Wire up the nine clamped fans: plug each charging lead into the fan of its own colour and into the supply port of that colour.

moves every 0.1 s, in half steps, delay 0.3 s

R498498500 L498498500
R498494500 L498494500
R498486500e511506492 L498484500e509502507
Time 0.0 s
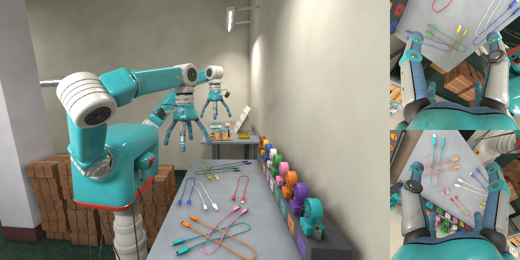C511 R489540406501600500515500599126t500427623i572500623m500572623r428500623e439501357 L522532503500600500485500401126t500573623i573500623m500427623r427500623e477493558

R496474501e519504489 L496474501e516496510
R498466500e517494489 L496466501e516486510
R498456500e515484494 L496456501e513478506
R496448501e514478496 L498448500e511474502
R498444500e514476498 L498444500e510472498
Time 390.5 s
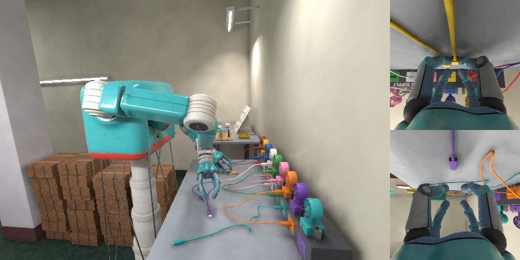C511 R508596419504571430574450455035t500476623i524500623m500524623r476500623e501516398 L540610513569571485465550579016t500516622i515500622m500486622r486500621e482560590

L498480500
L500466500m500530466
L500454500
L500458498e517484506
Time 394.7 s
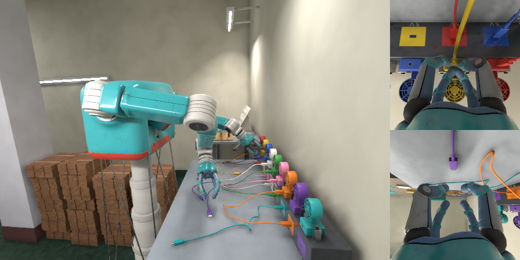C511 R508596419504571430574450455035t500476623i524500623m500524623r476500623e501516398 L585588521570570490461550577001t500511620i515500621m500497616r495500616e505544585

L506496499500500498500
L510496497499500494500
L514496496499500490500
L516496496498500488500
L518496496498500488500
L522496495499500490500
hold
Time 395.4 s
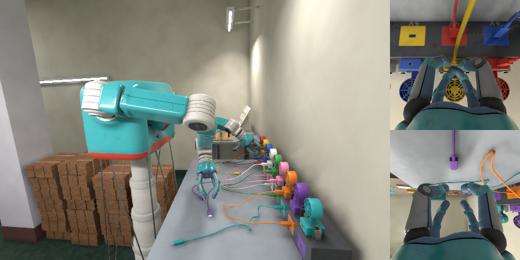C511 R507596419504571430574450455035t500476623i524500623m500524623r476500623e501516398 L585588521573568490463552577001t500512620i515500621m500497616r495500616e504545585

hold
R531486490504486501500 L508496501t500473477i460500460m500529469r531500469
R558472480508472501500 L498496502500500498500t500486491i477500486m500515488r517500488
R569464473512460502500 L497496504t500501500i500500501m500500501r501500500
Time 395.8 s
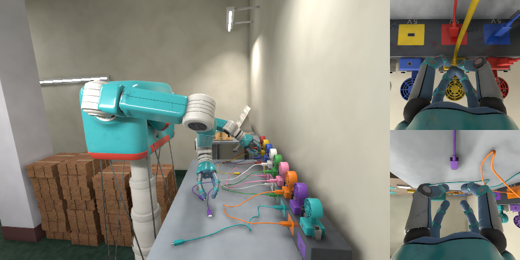C511 R507596419505571430574450455035t500476623i524500623m500524623r476500623e501516398 L585588521575565489465553577001t500511619i515500621m500497616r495500616e504546585

R567462469515454504500 L493494505i501500500m500499500r501500500
R565460453515448504500 L479482507t500502500i501500500m500499499r499500499
R556464436515442506500e474432409 L461468507500498502500t500502500i501500499m500499499r499500499e491496511
R532470421515440508500e458434393 L434458506500496502500t500506500i503500499m500493500r494500500e484484530
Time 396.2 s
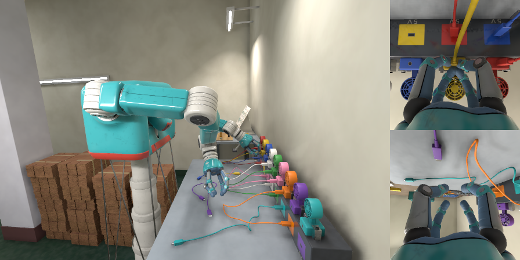C511 R519590415518576437583454469035t500476623i524500623m500524623r476500623e501506389 L585588521575565489465554577004t500513620i516500622m500495617r493500618e503546586

R509478410513438510500e438444379 L411464499501496504500t500508502i507500500m500487504r489500503
R492486406512438513500e424454383 L408496476501492506500t500508502i507500501m500485505r487500504
R484492405512440515500e413456392 L413534453501490506500t500506502i505500501m500487504r489500504
R482492406510442515500e410458409 L424556439501492506500t500504502i503500501m500491503r492500503
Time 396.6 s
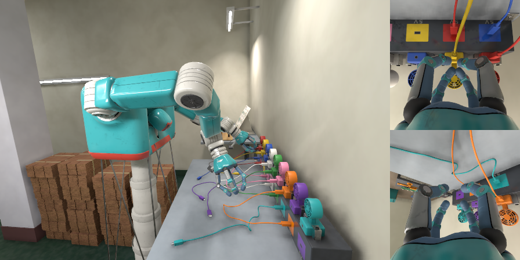C511 R530584403535582456592460498035t500476623i524500623m500524623r476500623e495495373 L577582522575566490463553576010t500516620i518500622m500493617r490500618e500544590

R480492406508442515500 L432560438501492506500t500502501i501500501m500497502r497500502
R482492410506446513500e415476438 L443550447501494504500t500496499i494500498m500505499r505500499
R483494415504454514500e423494448 L457538461500496502500t500499500i499500500m500499500r499500500
R486494423501462510500e432504456 L475522479
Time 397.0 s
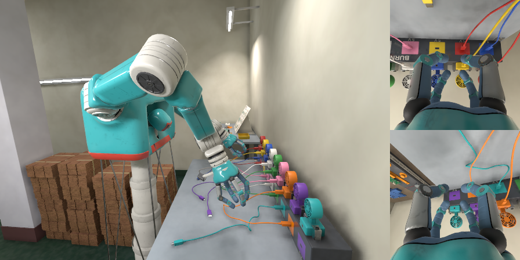C511 R526582380540590483586469541035t500476623i524500623m500524623r476500623e472483346 L556589512572569495456551574034t500524623i525500623m500477622r477500622e497556582

R488494435499470508500e445510467 L489506491t500502501m500497501r497500501
R493494461499484504500 L498498498
hold
R500498500500498500500
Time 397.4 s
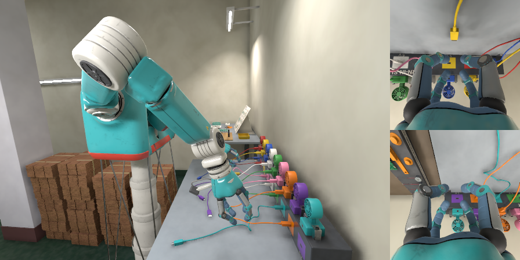C511 R523582365536593497573474563035t500476623i524500623m500524623r476500623e460482338 L549597505571570498453550573032t500523623i523500623m500477622r477500622e495561577

hold
hold
hold
hold
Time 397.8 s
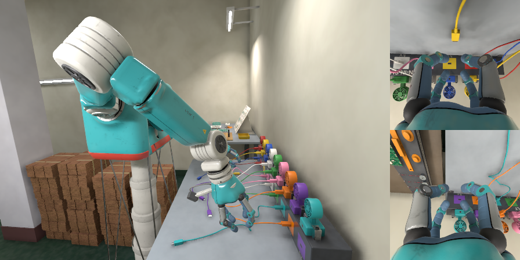C511 R522581360534594500568475569035t500476623i524500623m500524623r476500623e456483336 L549597505571570497453550573035t500524623i524500623m500476623r476500623e495561577

L506526499508504501500
L510554497516506500500
L506556497512506498500
L502546498506504499500t500498500i498500500m500502500r502500500
L500534502t500493497i490500496m500510496r510500496
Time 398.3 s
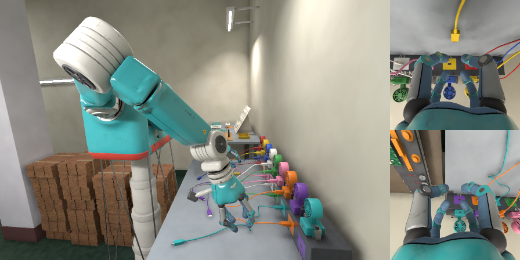C511 R522582360534594500568475569035t500476623i524500623m500524623r476500623e456483336 L550601505571571499454547576035t500524623i524500623m500476623r476500623e495562575

L498520502t500498500i498500500m500502500r502500500
L498510500t500491496i488500495m500513494r513500494
L498506502t500487494i486500493m500516492r517500492
Lt500478487i474500482m500528481r528500481
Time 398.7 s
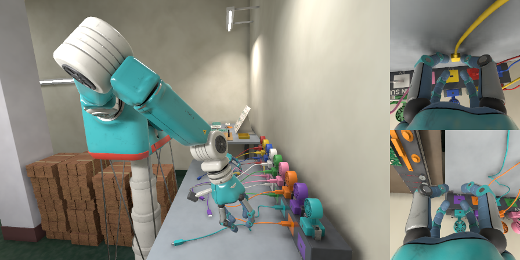C511 R522582360534594500568475569035t500476623i524500623m500524623r476500623e456483336 L551610504571570501456544579030t500522623i520500622m500478622r478500622e494564574

Lt500469476i463500465m500533469r533500469
L501498504t500468473i461500460m500529470r528500471
L501486504t500469475i461500459m500528472r527500473
L500470502t500471477i460500459
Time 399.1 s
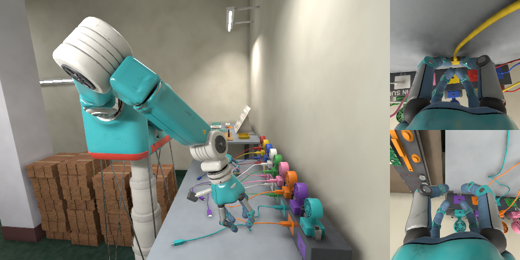C511 R522582360534594500568475569035t500476623i524500623m500524623r476500623e456483336 L550610504571570500456544578010t500518621i515500620m500494615r495500614e493564574

R498496500 L500452500t500475481i461500462m500526475r525500476
L498456500t500480487i465500470m500521482r520500483
L498476500t500485492i470500478m500515489r514500490
Lt500491496i477499486m500508495r507500496
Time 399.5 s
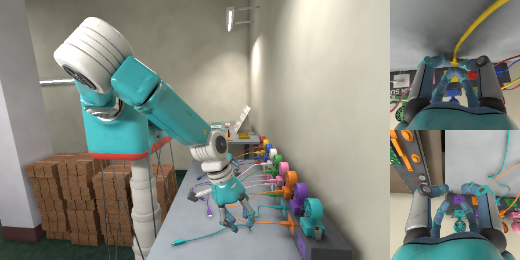C511 R522582360534594500568475569035t500476623i524500623m500524623r476500623e456483336 L550606504571571501456543579006t500514618i517500621m500495614r496500614e495563574

Lt500491496i477499486m500507496r506500497
Lt500489495i478499486
L508492499496502501500e508490503
L524480495492504501500
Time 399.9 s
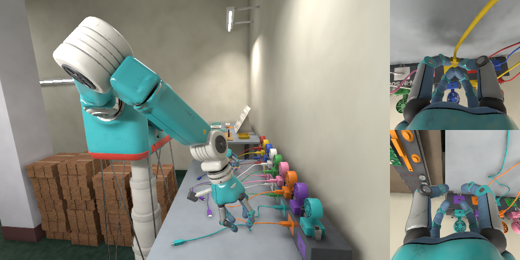C511 R522581360534594500568475569035t500476623i524500623m500524623r476500623e456483336 L550602504571570501456543579008t500516620i517500621m500494615r495500615e495562575

L547480492486508500500t500487493i478499486m500509494r507500495
L571494489482512500500i478499486
L581506489482514502500i478499486
L577510488484512502500t500485492i476499484m500511493r510500494
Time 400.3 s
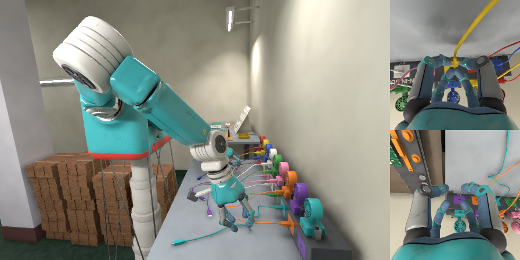C511 R522581360534594500568475569035t500476623i524500623m500524623r476500623e456483336 L554600503571571496458547578010t500517621i516500621m500494616r495500616e498559576

L563508492488508502500t500482489i471499478m500516488r514500489
L548502494t500478486i467499473m500520484r518500485
L530498496t500479486i468499473
Lt500485492i474498482m500512492r511500493
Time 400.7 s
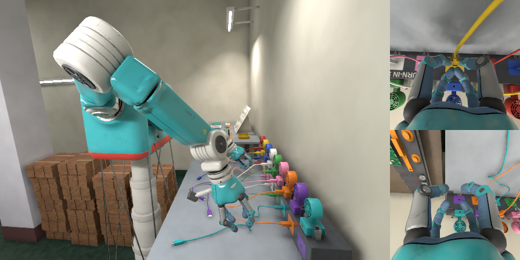C511 R522582360534594500568475569035t500476623i524500623m500524623r476500623e456483336 L571602501569570481464555575010t500517621i516500621m500494616r495500615e502556575

L500498500t500489495i478498486m500508495r506500496
Li477498486
Lt500488494i478498485r507500495
L498498500500498502500i478498485
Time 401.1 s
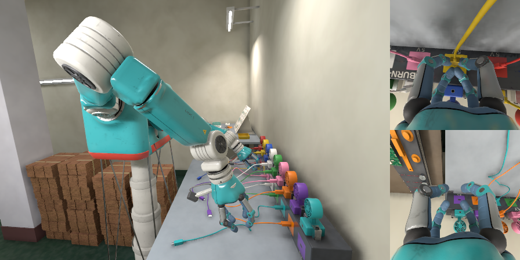C511 R522582360534594500568475569035t500476623i524500623m500524623r476500623e456483336 L576602500568570480464556575009t500516621i516500621m500494616r495500615e504555573

L499500496502494504500i478498486
L503500496504492503500i478498486
L504498498i478498485
L504496499i478498485
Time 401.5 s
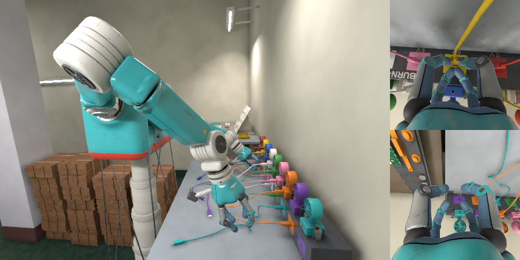C511 R522581360534594500568475569035t500476623i524500623m500524623r476500623e456483336 L576603500568571481463556574010t500517621i516500621m500494616r495500616e505555572

L504498499i478498485
L508498499i478497485
L512496498i478497485
L516496498i478497485
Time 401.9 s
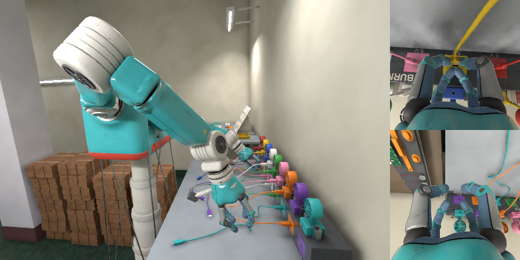C511 R522581360534594500568475569035t500476623i524500623m500524623r476500623e456483336 L577603499567572484460554574010t500517621i516500621m500494616r495500616e506555570

L518496498i478497485e513490492
L516496498t501485492i476497483m500511492r510500493
Lt501481489i471498479m500516488r514500489
Lt501478486i467498474m500520484r518500485
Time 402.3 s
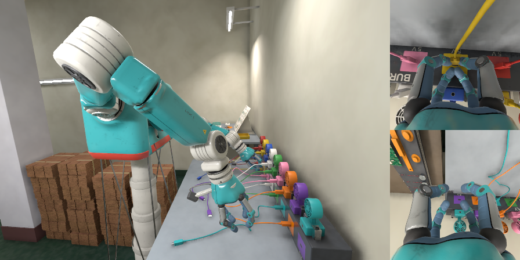C511 R522581360534594500568475569035t500476623i524500623m500524623r476500623e456483336 L580603499567572484460554574010t500517621i516500621m500494616r495500616e507555569

Lt501475482i464498468m500523479r522500480
Lt501473479i461498462m500526474r525500475
L510496501499500494500t501471477i459498457m500528470r527500471
L510494501498500484500i459498456
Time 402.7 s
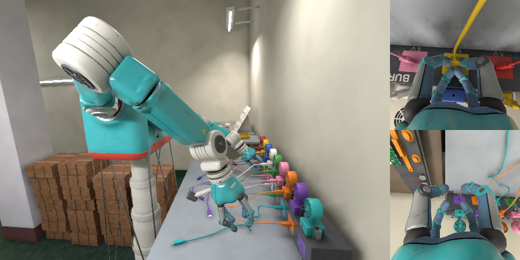C511 R522581360534594500568475569035t500476623i524500623m500524623r476500623e456483336 L581603498567573484460553574009t500516621i516500620m500494616r495500615e508554568

L514494500497500476500i459498457
L520494499496500468500i459498457
L524492499496500468500t501472479i459498457
L522494499496500472500t500471476i460500459
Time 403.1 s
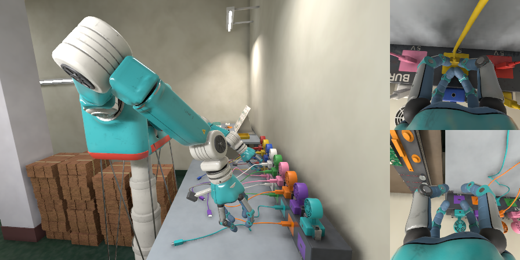C511 R522581360534594500568475569035t500476623i524500623m500524623r476500623e456483336 L581603498570570483462556574007t500515620i516500620m500495615r496500615e507555569

L520492499497500480500
L522492499498500488500
hold
hold
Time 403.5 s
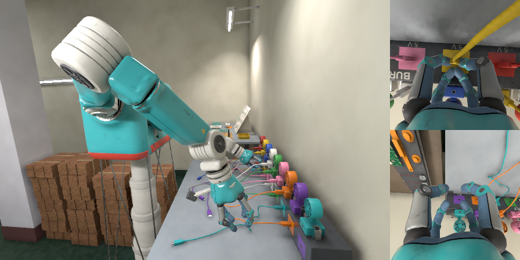C511 R521581360535594500568475569035t500476623i524500623m500524623r476500623e456483336 L582603498582555481474564572007t500515620i516500620m500495615r496500615e501560569

L510494501500498498500t500477483i465500472m500523479r522500480
L499496504500500498500t500491495i486500493m500509494r509500494
L497496504500500498500t500501500i501500500m500499500r499500500
L494494503
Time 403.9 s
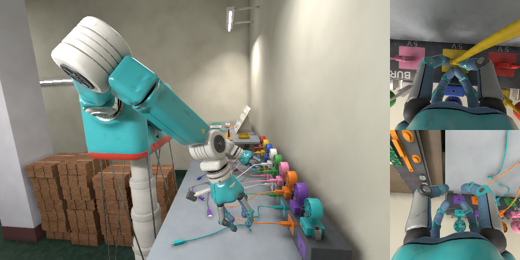C511 R522581360535594499568475569035t500476623i524500623m500524623r476500623e456483336 L582603498583552481476565572007t500515620i516500620m500495615r496500615e500561569

L480482505t500501500i501500500m500500499r499500500
L465470507500502500500t500502499i501500499m500499499r499500499
L451460508502516502500t500508500i506500500m500490502r489500502
L442458507502532504500t500509502i508500501m500486505r484500505e497456567
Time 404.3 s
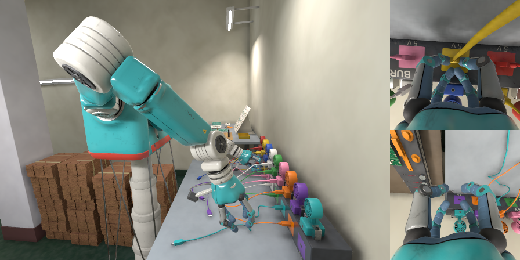C511 R522581360534594500568475569035t500476623i524500623m500524623r476500623e456483336 L581602499583552481476565572012t500518620i519500621m500492616r494500616e499561570

L437462500502542504500t500508503i508500502m500484506r483500506e501444570
L434462488502548504500m500488504r487500505
L434464474505554505500t500503501i503500501m500492502r491500503
L437466466507560505500t500497501i497500501m500501502r500500502
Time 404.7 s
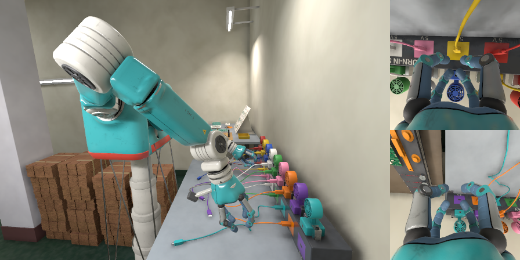C511 R522581360534594500568475569035t500476623i524500623m500524623r476500623e456483336 L571595500580554472483564575026t500524620i523500621m500485618r486500617e498557580

L437474466506562503500m500502501
L434482472506562503500t500496501i496500501m500503501
L429492485506562503500t500499500i498500500m500501500r501500500
L429500495506562503500t500488495i483500493m500516493r516500493
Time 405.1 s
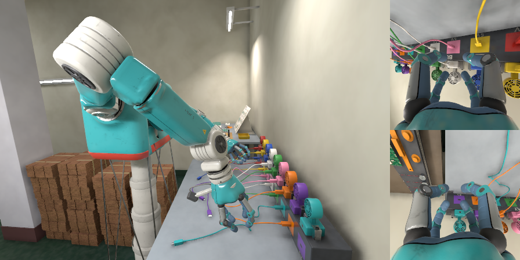C511 R522581360534594500568475569035t500476623i524500623m500524623r476500623e456483336 L557588495561557445512561578041t500528623i528500623m500474622r474500623e501542591

L434506503506558501500t500497500i497500500m500502500r502500500
L439510508506554501500t500489496i485500493m500514494r514500494
L439512510506552499500t500502501i502500501m500497502r497500502
L439514510508552499500t500503501i505500502m500495502r495500502
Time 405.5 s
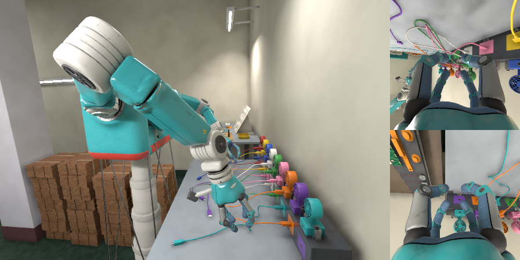C511 R522581360534594500568475569035t500476623i524500623m500524623r476500623e456483336 L541587490529562427546558567031t500522623i522500623m500479622r479500622e509523593

L435516510508554499500
L429516511508558497500m500495502r495500502
L423518512508558497500
L425518514508554497500
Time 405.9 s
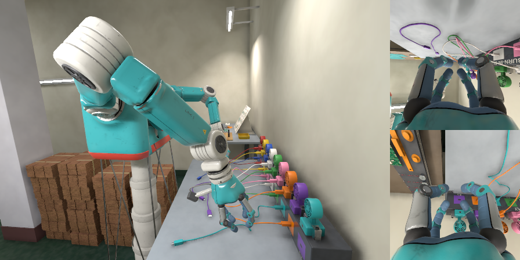C511 R522581360534594499568475569035t500476623i524500623m500524623r476500623e456483336 L527590492500565424569555547021t500518622i516500621m500484621r484500621e519504584

L429516513506546497500
L435514510504536498500
L446510507502524498500
L470504504502512498500
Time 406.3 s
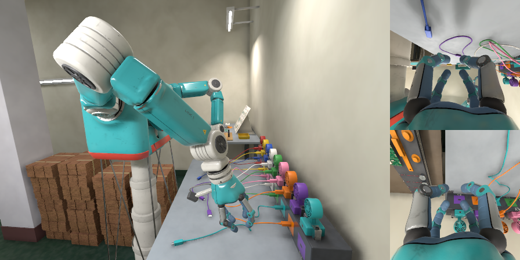C511 R522582360534594500568475569035t500476623i524500623m500524623r476500623e456483336 L511594495471569434584552517029t500521623i521500623m500479623r479500623e527495567

hold
hold
L489528495
L483556490
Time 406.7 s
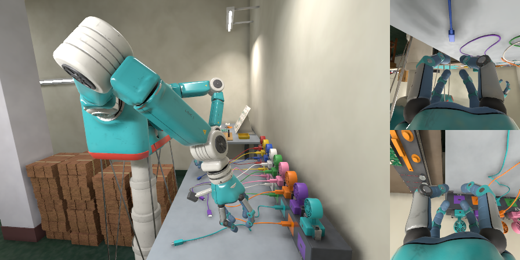C511 R522581360534594500568475569035t500476623i524500623m500524623r476500623e456483336 L500597497460571442587550501029t500521623i521500623m500479623r479500623e529495562

L485560494
L492548497
L496530499t500493497i489500495m500511495r511500495
L498514500t500498500i498500500m500502500r502500500
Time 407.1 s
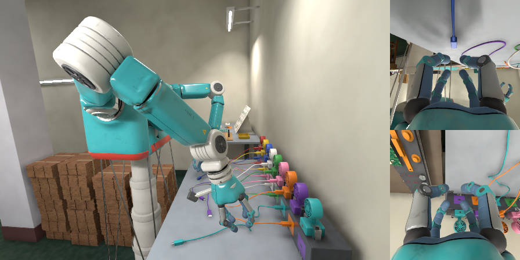C511 R522582360534594500568475569035t500476623i524500623m500524623r476500623e456483336 L498605495460571442587550501029t500521623i521500623m500479623r479500623e530505561

Lt500490496i485500493m500515493r515500493
L498500500t500483491i476500485m500523486r523500486
Lt500479486i470500477m500529478r529500478
Lt500478485i470500476m500523482r523500482
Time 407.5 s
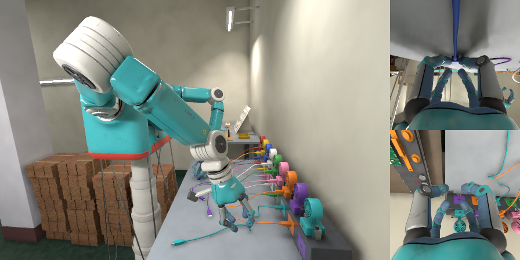C511 R522581360534594500568475569035t500476623i524500623m500524623r476500623e456483336 L497611495460571442587550501020t500517622i516500621m500484621r484500621e529510561

L498494500t500485491i476500484m500514491r513500492
L498484500t500489494i480500487m500510494r509500495
L500474500
L500460500
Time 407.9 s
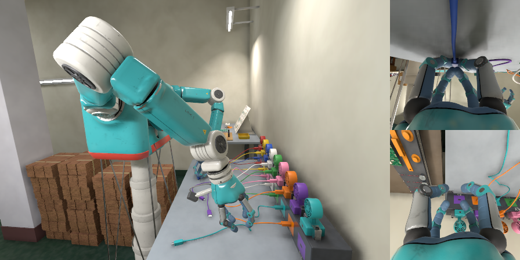C511 R522581360534594500568475569035t500476623i524500623m500524623r476500623e456483336 L497611495460571442587550501006t500513620i513500620m500494616r495500615e529510561

L498454500
L498468500
hold
hold
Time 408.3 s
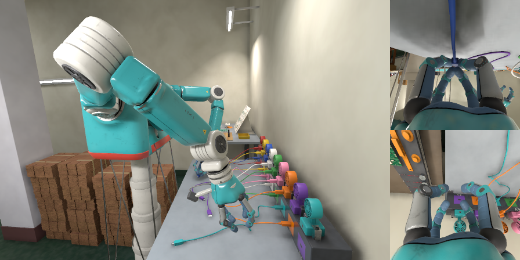C511 R522582360534594500568475569035t500476623i524500623m500524623r476500623e456483336 L497606495460571442587550501007t500514620i514500620m500494617r495500616e530505562

L500498500
L502494500500496500500
L512474502500484500500
L527456505500468500500
L549458508498456500500
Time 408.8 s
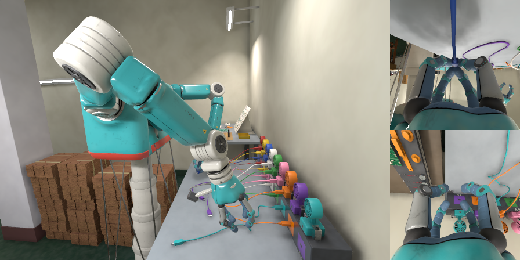C511 R522582360534594500568475569035t500476623i524500623m500524623r476500623e456483336 L497602495460571442587550501007t500514620i514500620m500494617r495500616e529502562

L566472508498448500500
L574480509500442500500
L578484508500438500500
L578486510500436500500
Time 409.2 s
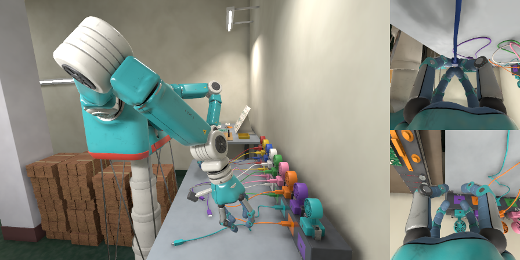C511 R522581360534594500568475569035t500476623i524500623m500524623r476500623e456483336 L506595496477571433583550524007t500514620i514500620m500494617r495500616e523500577

L576486510500434500500t500487492i477499484m500513490r512500491
L574486509502434500500i477499484
L575484506500434498500t500483489i473499479m500517486r516500487
L577482504500434498500t500480486i469499474m500521482r520500483
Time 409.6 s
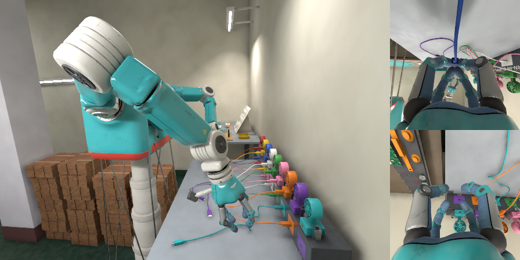C511 R522582360534594500568475569035t500476623i524500623m500524623r476500623e456483336 L521592497505571430567550555007t500514620i514500620m500494617r495500616e514508590

L577484504500434498500t500477483i465499468m500525477r524500478
L579484504500434498500t500478484i466499469m500524478r523500479
L581486504500434500500t500483489i471499477m500518486r517500487
L579486502500438500500t500489494i478499485m500511493r510500493
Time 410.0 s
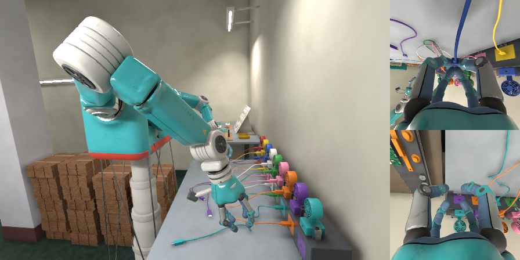C511 R522581360534594500568475569035t500476623i524500623m500524623r476500623e456483336 L541589499541571443527549582006t500513620i513500620m500494616r496500616e506525595

L577490500500444500500t500490495i479499487m500510494r508500495
L574494498500450498500i479499486r509500494
L570500495500458498500t500489494i479499486
L561502492502474500500i479499486e526508452
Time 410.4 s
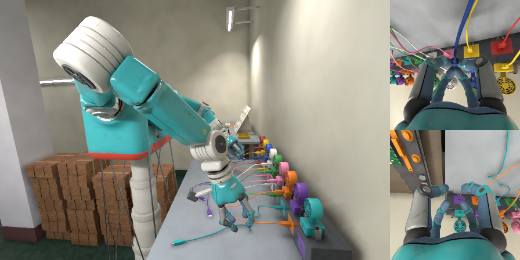C511 R522581360534594500568475569035t500476623i524500623m500524623r476500623e456483336 L557587500561571465491550586006t500513620i513500620m500494616r496500616e509532588

L550500494i479499486
L528498496500498500500i479499486
Li479499486
Li479499486
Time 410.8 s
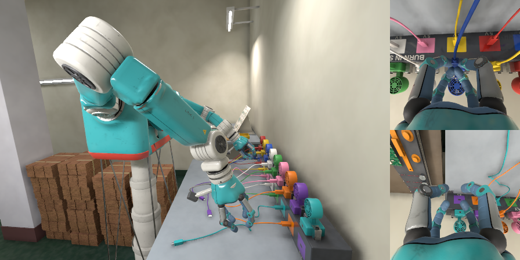C511 R522582360534594500568475569035t500476623i524500623m500524623r476500623e456483336 L574587499568571486465549580007t500514620i513500620m500494617r495500616e516537575

Li479499486
Li479499486
L500500498500500498500i479499486
L501502496i479499486
L503502496i479499486
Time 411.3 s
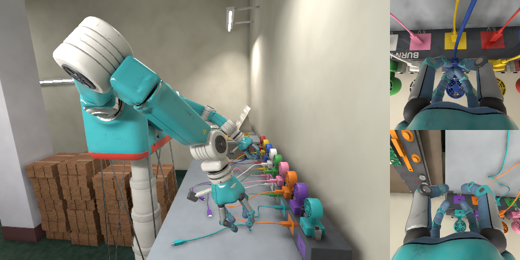C511 R522582360534594500568475569035t500476623i524500623m500524623r476500623e456483336 L576588499568572486465549579007t500514620i513500620m500494617r495500616e516537575

L504498498i479499486
L506496499i479499486
L506496499i479499486
L508496499i479499486
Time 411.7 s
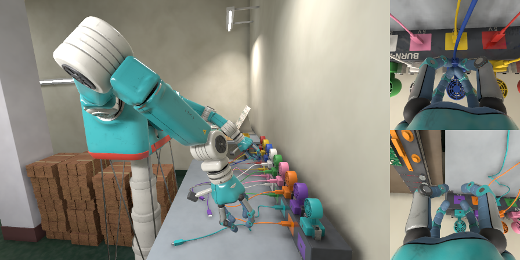C511 R522582360534594500568475569035t500476623i524500623m500524623r476500623e456483336 L577588498569571486465550579007t500514620i513500620m500494617r495500616e517537574

L512496498i479499486
L518498498i479498486
L520496497i479498486
Lt500484490i475499481m500515488r514500489
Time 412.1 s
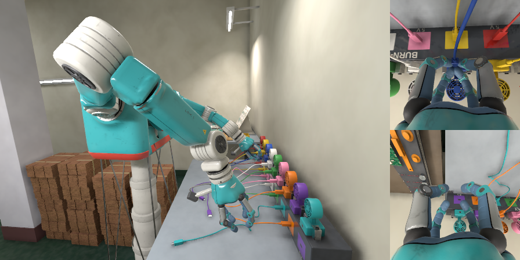C511 R522582360534594500568475569035t500476623i524500623m500524623r476500623e456483336 L579588498569571486465550579007t500514620i513500620m500494617r495500616e517537573

Lt500481488i471499477m500520484r518500485
Lt500477484i468499471m500523479r522500480
Lt500475481i465499466m500526475r525500476
L512496500t500471476i461499457m500530467r529500468
